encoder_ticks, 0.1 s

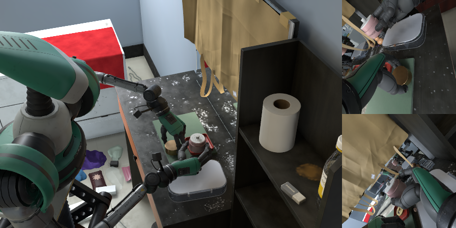R joints 20 0 -56 89 -57 -14 157, 450 249 137, 17 99 1, 99 -17 0, 53, tips 15 13 124, 24 80 125, 6 80 125, -10 43 56, -22 42 51. L joints -44 57 32 125 76 -49 -28, 347 349 36, 1 1 -100, -82 58 0, 58, tips 15 -8 125, 24 -82 125, 6 -81 126, -10 -40 66, -22 -39 59. Torso joints 238. Camera 560 -886 1181, -13 77 -62, 99 14 -4
2279,2049,1411,3061,1399,1888,3836,53,15,13,124,24,80,125,6,80,125,-10,43,56,-22,42,51,1551,2691,2414,3471,2911,1489,1727,58,15,-8,125,24,-82,125,6,-81,126,-10,-40,66,-22,-39,59,238

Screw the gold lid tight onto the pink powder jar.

2279,2049,1411,3061,1399,1888,3836,38,20,54,112,21,59,121,6,63,120,-10,43,56,-21,42,51,1551,2691,2414,3471,2911,1489,1727,51,15,-10,125,24,-76,125,6,-78,125,-10,-40,66,-22,-39,59,238
